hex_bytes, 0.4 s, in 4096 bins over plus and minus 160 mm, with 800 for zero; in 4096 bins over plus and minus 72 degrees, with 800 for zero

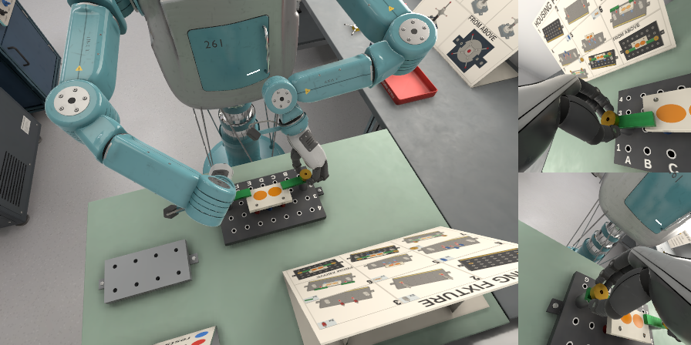R -113 627 306, 0 100 0, 3 0 100, 25, tips 15 25 124, 24 64 126, 6 65 126. L 91 627 359, 0 100 0, -75 0 66, 23, tips 16 -27 125, 24 -65 126, 7 -66 125. Base. Camera 719, -4 86 50, 100 4 0

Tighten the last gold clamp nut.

8008077FE800801A58EF88088E67CA7F67CD7E17F878C7D68037F97FA8007FEA4EF1681D70A7A97FB8867E07F18787D9800800800
